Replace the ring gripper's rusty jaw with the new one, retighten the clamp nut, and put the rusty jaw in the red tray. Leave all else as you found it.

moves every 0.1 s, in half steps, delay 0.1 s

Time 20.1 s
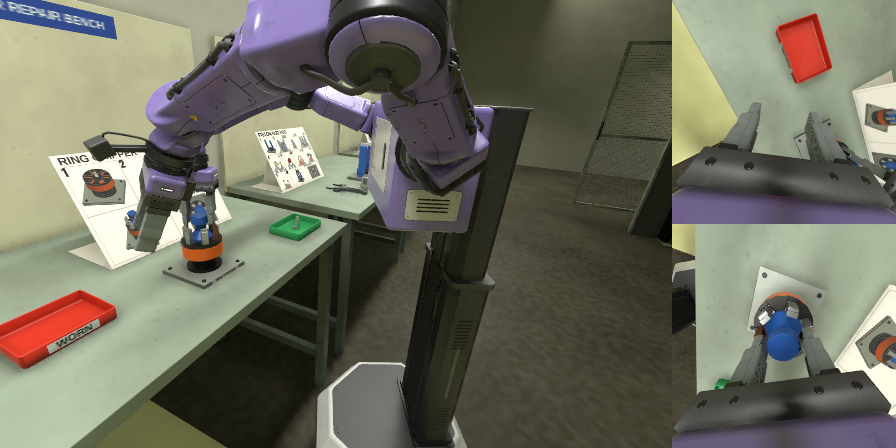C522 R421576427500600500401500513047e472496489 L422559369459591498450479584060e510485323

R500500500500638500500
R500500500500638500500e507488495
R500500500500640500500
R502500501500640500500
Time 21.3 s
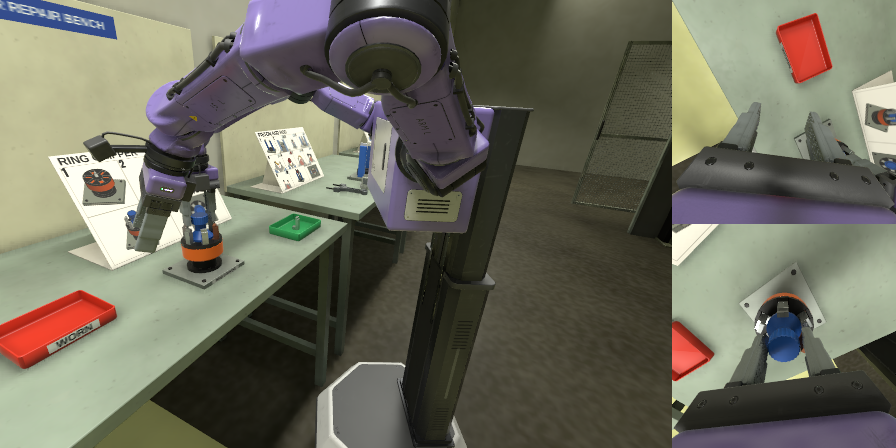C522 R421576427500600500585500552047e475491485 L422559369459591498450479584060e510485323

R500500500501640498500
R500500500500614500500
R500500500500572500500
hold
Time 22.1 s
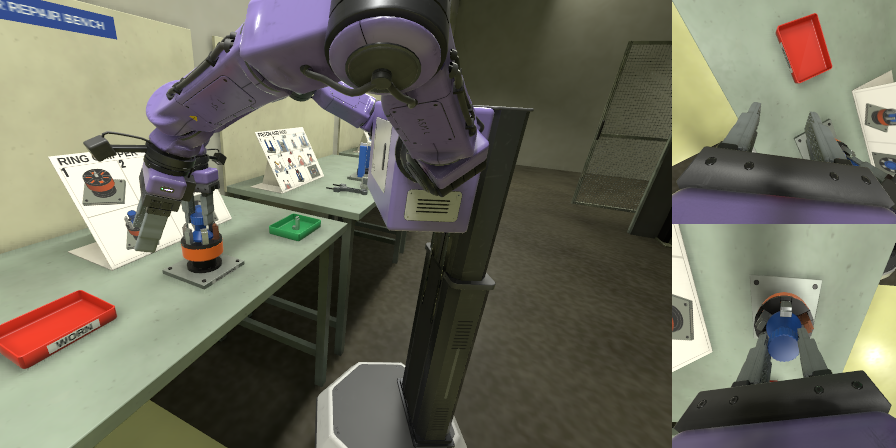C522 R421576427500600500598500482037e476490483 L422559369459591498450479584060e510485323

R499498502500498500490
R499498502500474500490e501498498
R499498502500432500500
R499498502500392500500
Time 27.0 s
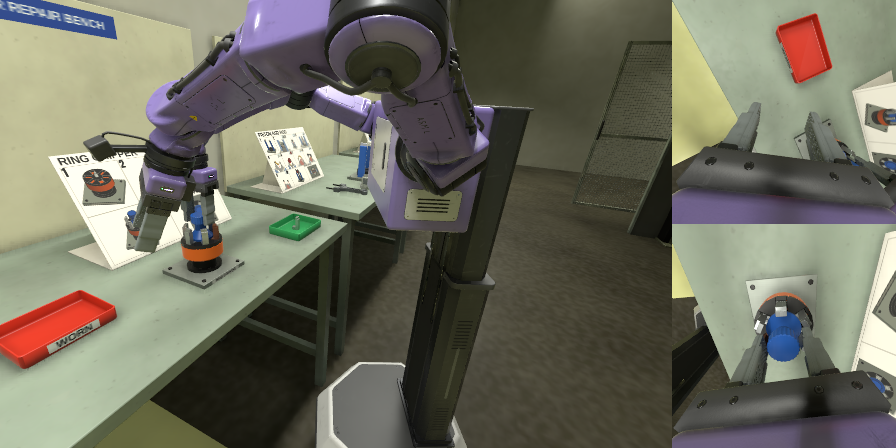C522 R421575427500600500409500542047e473496488 L422559369459591498450479584060e510485323

R502500501500640500500e506488492
R502500501500640500500
R502500501500640500500
R500498500500640500500
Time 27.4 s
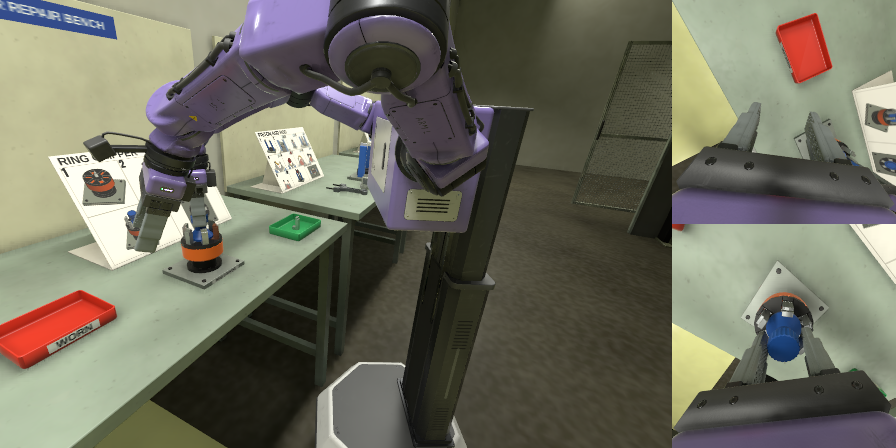C522 R421575427500600500479500598047e474494487 L422559369459591498450479584060e510485323

R499500502500638500500
R500500500500638500500
R500500500500640500500e507488486
R500498500500640500500
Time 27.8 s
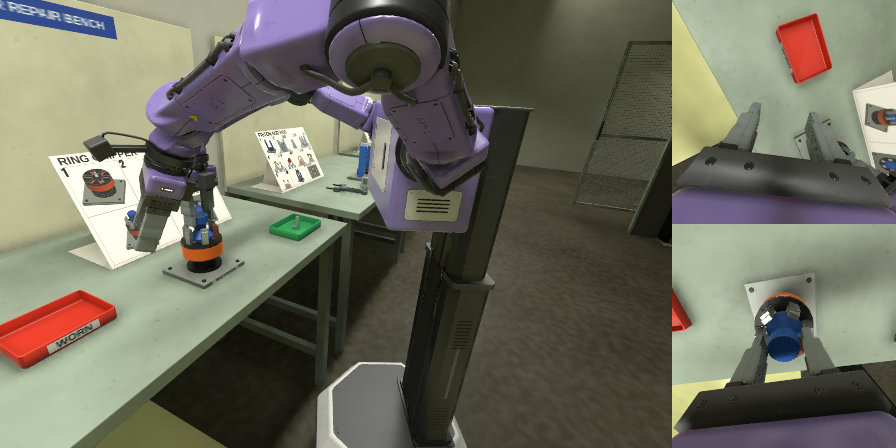C522 R421575427500600499557500582047e474492486 L422559369459591498450479584060e510485323

R500498500500640500500
R500500500500640500500
R500500500501632498500e510490480
R500500500501594498500
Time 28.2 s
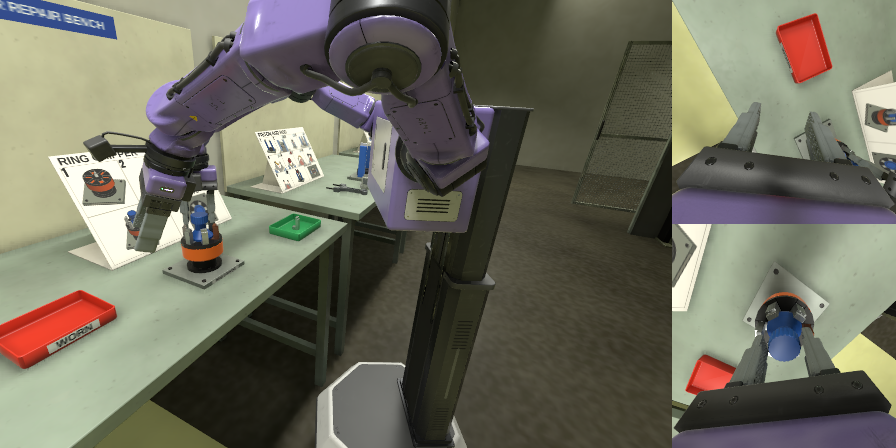C522 R421575427500600500599500513047e476490483 L422559369459591498450479584060e510485323

hold
hold
R499498502500504500460
R499498502500500500460
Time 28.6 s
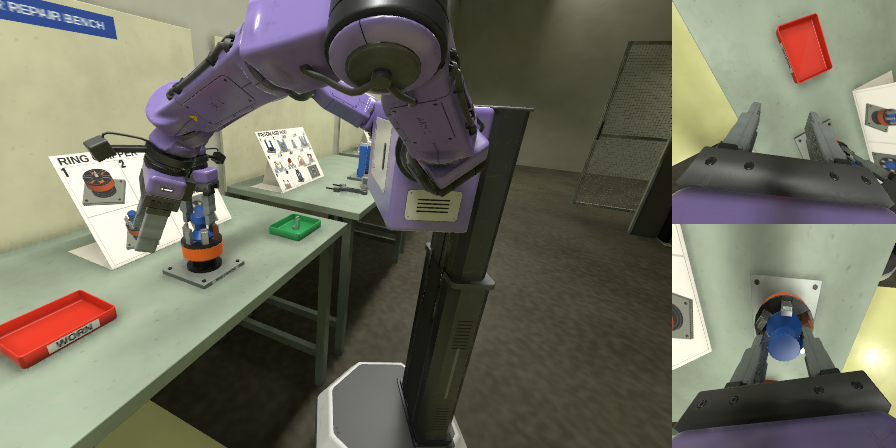C522 R421575427500600500598500482047e476490482 L422559369459591498450479584060e510485323

R499500502499500502463
hold
R499500502500492500500
R499500502500454500500
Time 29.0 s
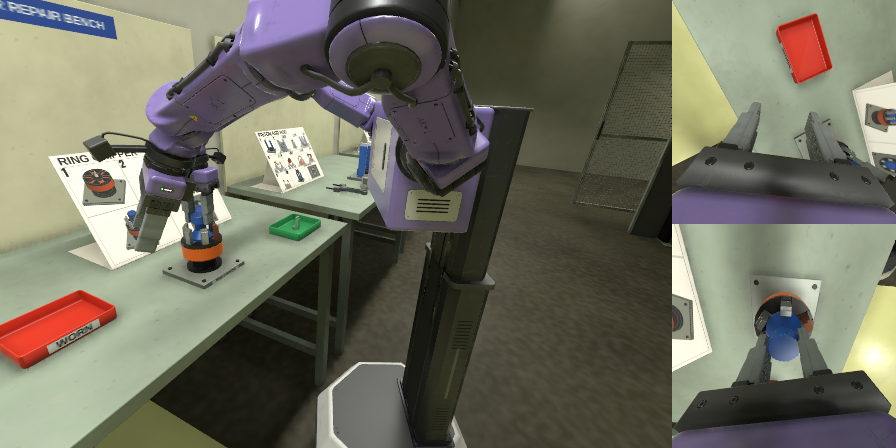C522 R421575427500600500599500483037e476490482 L422559369459591498450479584060e510485323

R499498502500410500500
R499498502500378500500
R499498502500366500500
R499498502500362500500
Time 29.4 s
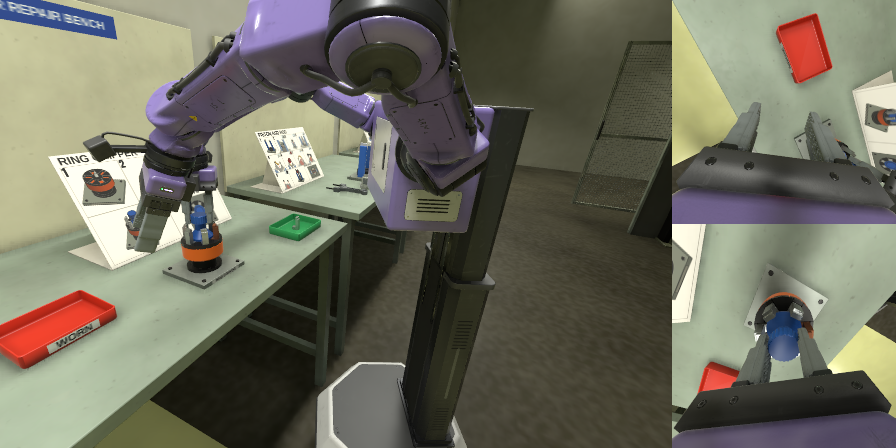C522 R421575427500600500591500542037e475491484 L422559369459591498450479584060e510485323

R499498502500360500500
R499498502500360500500e496506509
R499498502500360500500
R499498502500360500500
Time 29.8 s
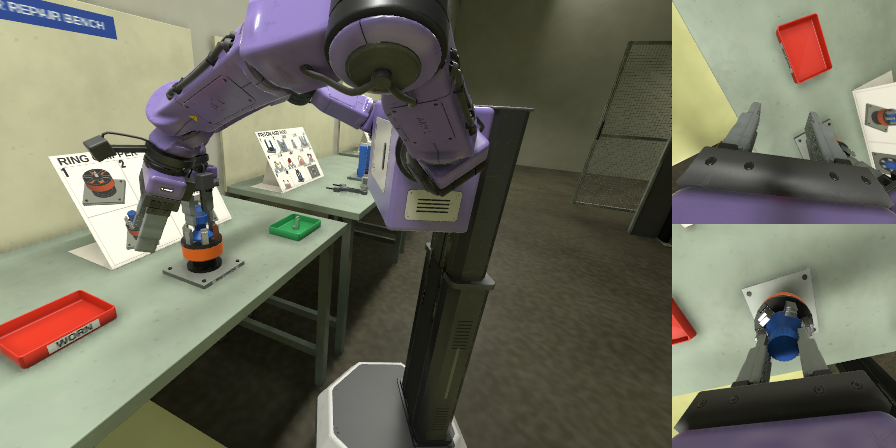C522 R421575427500600500540500591037e474493486 L422559369459591498450479584060e510485323

R499498502500360500500
R499498502500360500500
R499498502500360500500
R499498502500362500500
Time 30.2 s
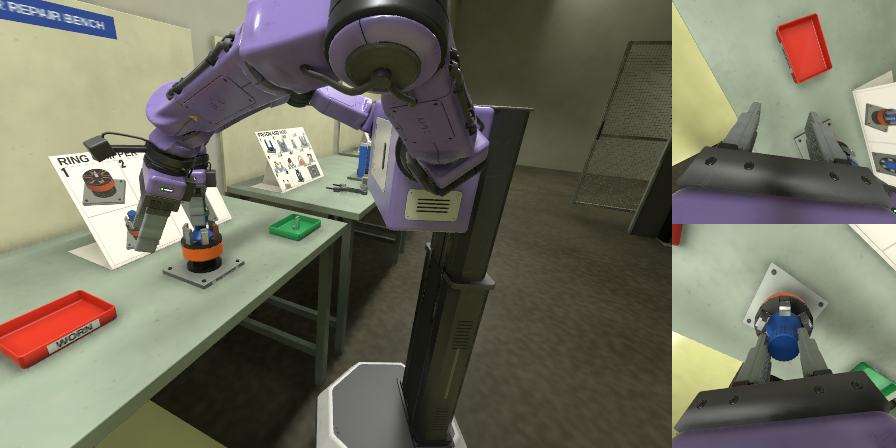C522 R421575427500600500460500592037e473494488 L422559369459591498450479584060e510485323

R499498502500362500500e496506503
R499498502500360500500
R499498502500360500500
R499498502500360500500
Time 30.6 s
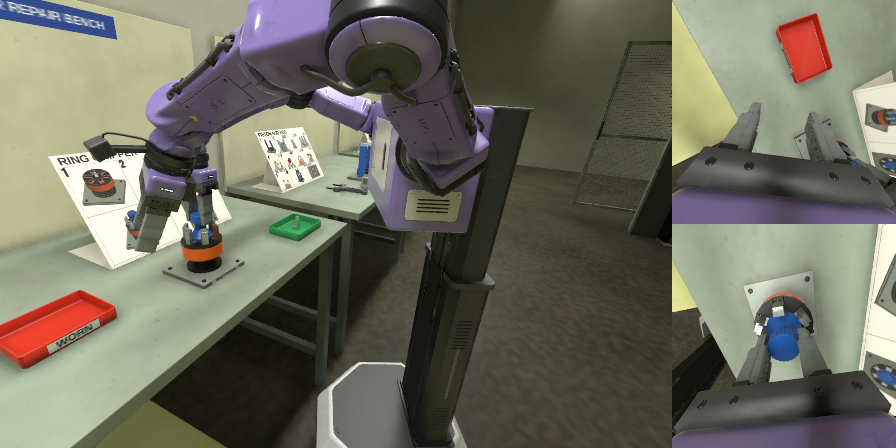C522 R421575427500600500403500523037e472496489 L422559369459591498450479584060e510485323

R499498502500360500500
R499498502500360500500
R500498500500360500500e498504499
R500498500500362500500
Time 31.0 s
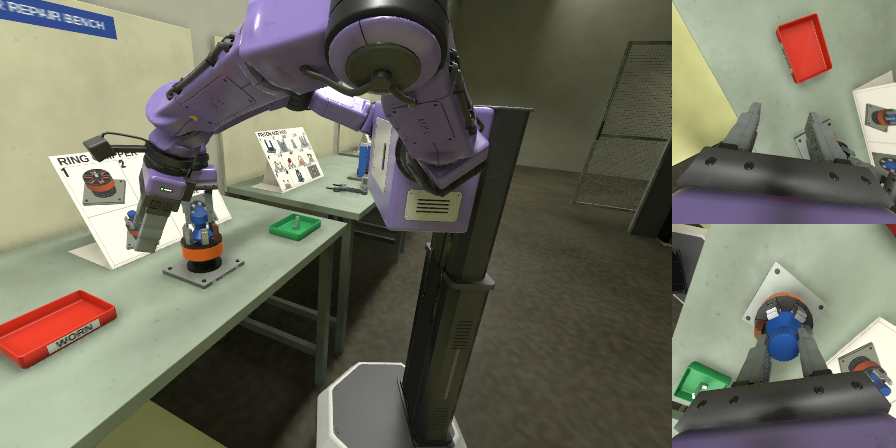C522 R421575427500600500412500453037e472497490 L422559369459591498450479584060e510485323

R500498500500362500500
R499498502500360500500
R499498502500368500500
R499498502500406500500
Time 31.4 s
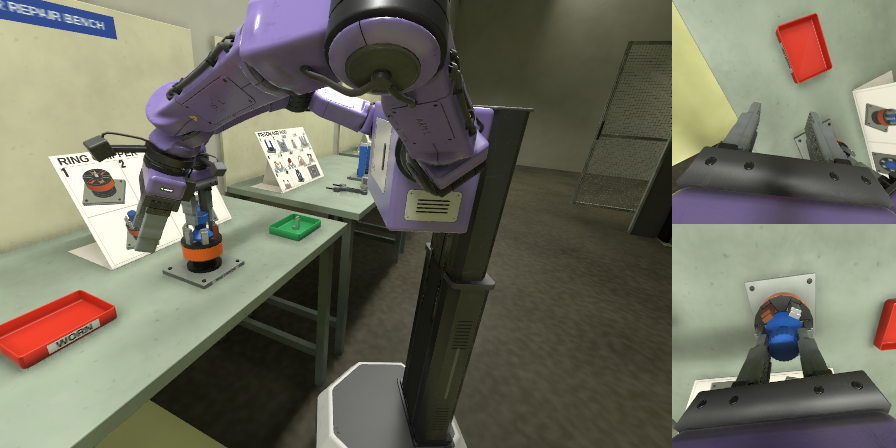C522 R421575427500600500483500401037e471498491 L422559369459591498450479584060e510485323

R499498502500450500500
hold
hold
hold
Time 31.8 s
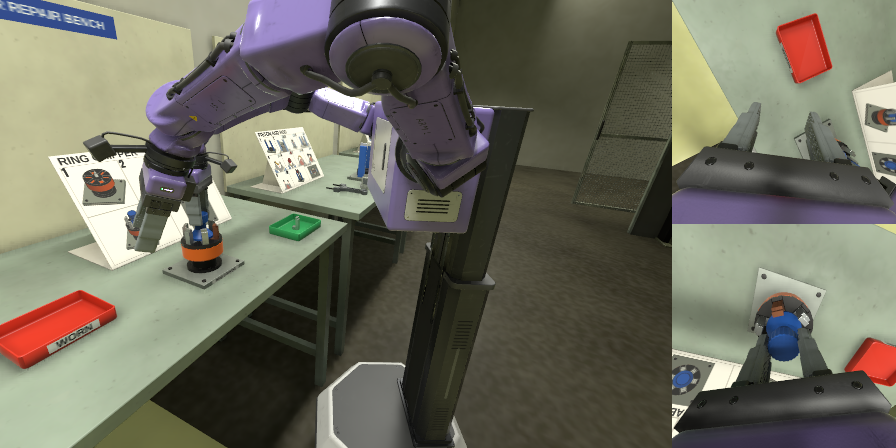C522 R421575427500600500505500400037e471499491 L422559369459591498450479584060e510485323

hold
R499500502500500500514
R499500502500500500510
hold
hold
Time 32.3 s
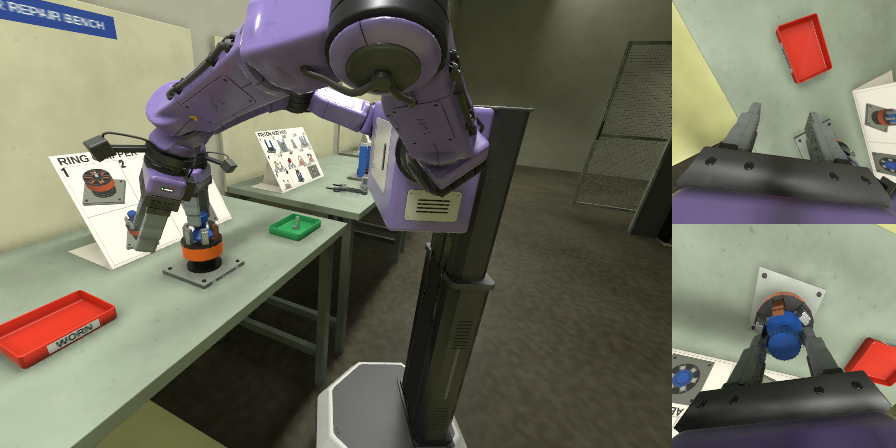C522 R421575427500600500505500400047e471499491 L422559369459591498450479584060e510485323

R503500499500526500500
R503500499500570500500
R500498500500608500500e503490493
R500498500500630500500
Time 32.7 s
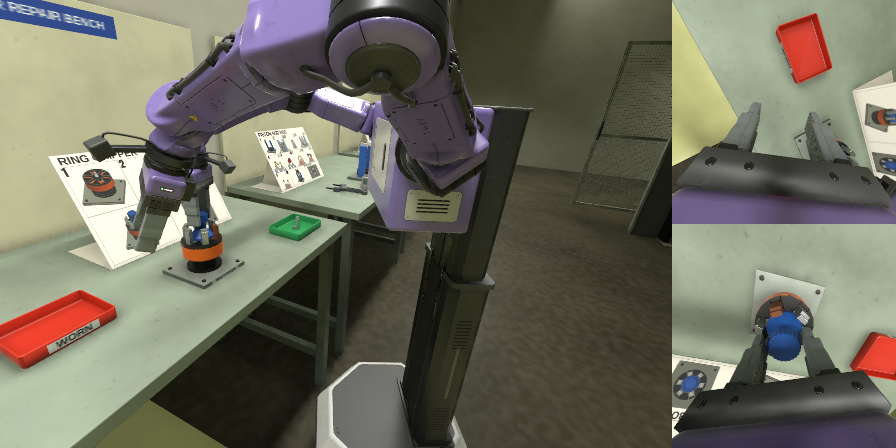C522 R421575427500600500483500402047e471498491 L422559369459591498450479584060e510485323

R500498500500636500500
R500500500500638500500
R500500500500640500500
R500500500500640500500
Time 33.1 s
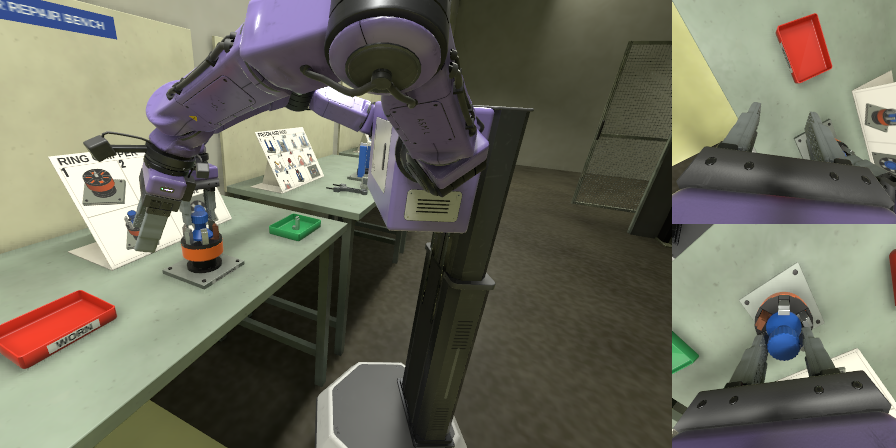C522 R421575427500600500424500435047e472497490 L422559369459591498450479584060e510485323

R500500500500640500500
R500500500500640500500e503490493
R500500500500640500500
R500498500500640500500
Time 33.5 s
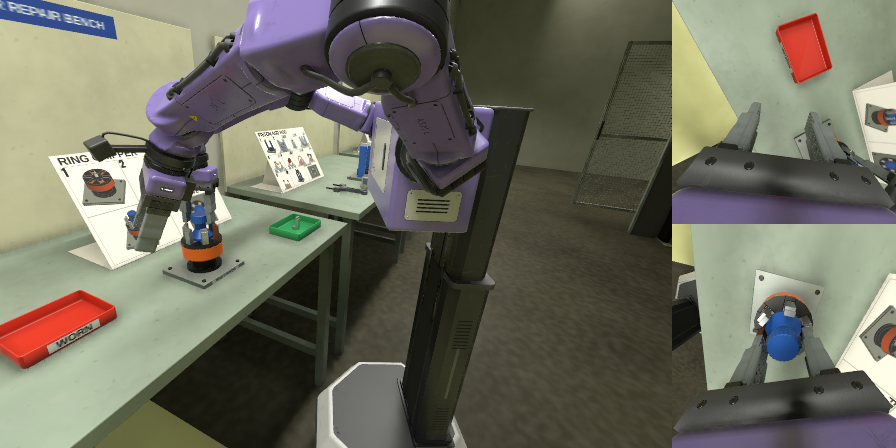C522 R421575427500600500403500523047e472496489 L422559369459591498450479584060e510485323

R502500501500640500500
R502500501500638500500
R502500501500638500500e507488490
R500500500500640500500
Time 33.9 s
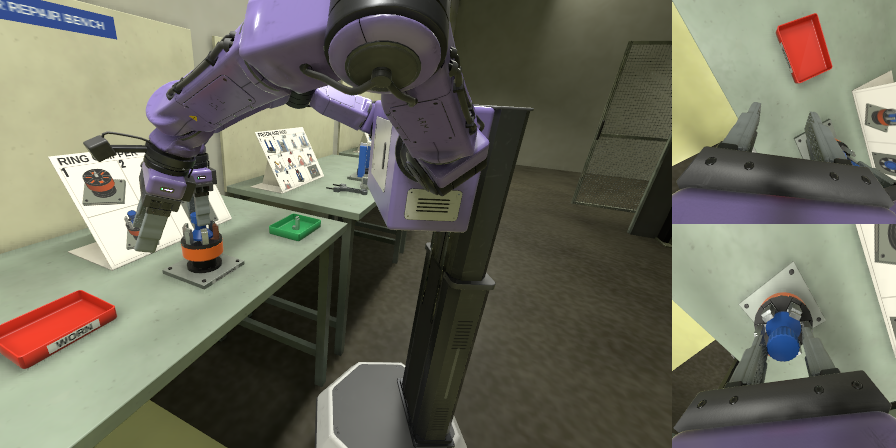C522 R421575427500600500450500587047e473495488 L422559369459591498450479584060e510485323

R500500500500640500500
R500498500500640500500
R500500500500640500500
R500500500500640500500
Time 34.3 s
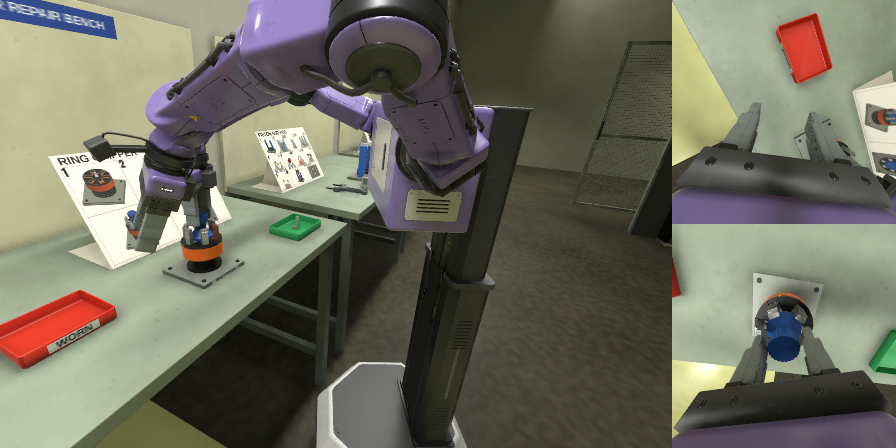C522 R421575427500600500530500595047e474493487 L422559369459591498450479584060e510485323

R500500500500640500500e510486485
R500498500500638500500
R500498500500638500500
R500498500500638500500
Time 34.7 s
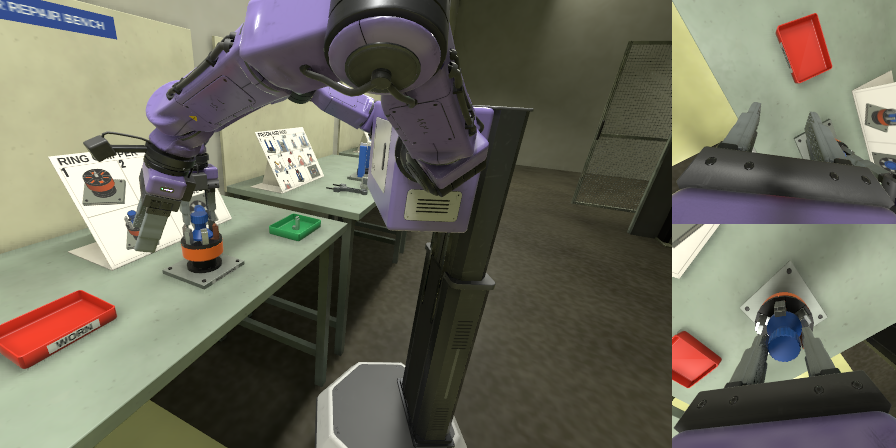C522 R421575427500600500590500543047e475491484 L422559369459591498450479584060e510485323

R500500500500616500500
R501500503500572500500
hold
hold
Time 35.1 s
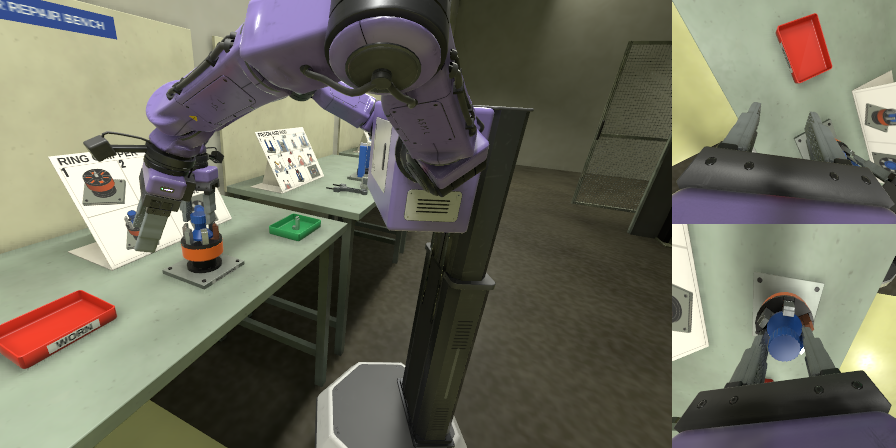C522 R421575427499600500599501484047e476490483 L422559369459591498450479584060e510485323

R500500500500502500460
R500500500500500500460
R500500500500500500460
R498500499500500500490
